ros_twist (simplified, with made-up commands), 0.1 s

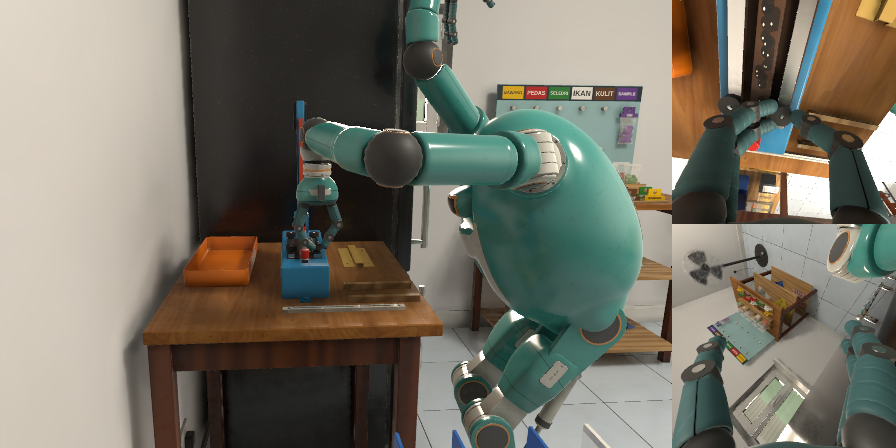R 119 -243 624, -49 -50 -71, 70 26 -66, 126, tips 0 -75 146, 12 74 147, -12 74 147. L 495 166 98, -1 1 -100, -95 -32 1, 13, tips 0 15 145, 12 -15 145, -12 -15 146. Base. Camera 386 1253 381, 6 -97 -21, -100 -7 1

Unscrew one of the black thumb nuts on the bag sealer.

right_twist: {linear: {x: 0.000, y: 0.000, z: 0.000}, angular: {x: 0.00, y: 0.00, z: 0.00}}
right_gripper: {position: 0.126}
right_thumb: {thumb_x: 0.000, thumb_y: 0.000, thumb_z: 0.000}
right_index: {index_x: 0.000, index_y: 0.000, index_z: 0.000}
right_middle: {middle_x: 0.000, middle_y: 0.000, middle_z: 0.000}
left_twist: {linear: {x: 0.002, y: -0.004, z: 0.001}, angular: {x: -0.02, y: 0.00, z: 2.21}}
left_gripper: {position: 0.000}
left_thumb: {thumb_x: 0.000, thumb_y: 0.000, thumb_z: 0.000}
left_index: {index_x: 0.000, index_y: 0.000, index_z: 0.000}
left_middle: {middle_x: 0.000, middle_y: 0.000, middle_z: 0.000}
cmd_vel: {linear: {x: 0.000, y: 0.000}, angular: {z: 0.00}}
